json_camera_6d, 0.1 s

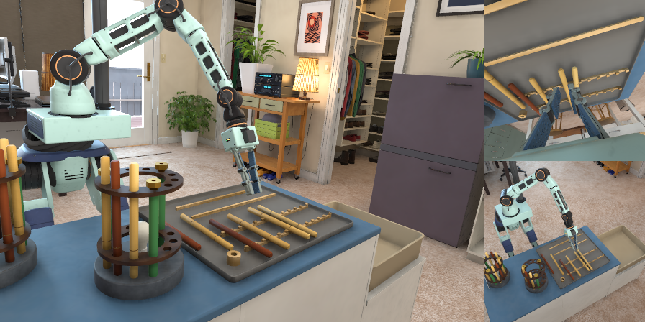R 33 79 1041, 25 96 -10, 73 -12 67, 21. Base. Camera 1131, 7 -96 -25
{"arm": {"position": [0.033, 0.079, 1.041], "rotation": [-0.637, 0.244, 0.731, 0.729, -0.117, 0.674], "gripper": 0.021}, "base": [0.000, 0.000, 0.000]}

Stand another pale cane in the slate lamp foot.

{"arm": {"position": [0.032, 0.097, 1.047], "rotation": [-0.634, 0.250, 0.732, 0.730, -0.121, 0.673], "gripper": 0.021}, "base": [0.000, 0.000, 0.000]}
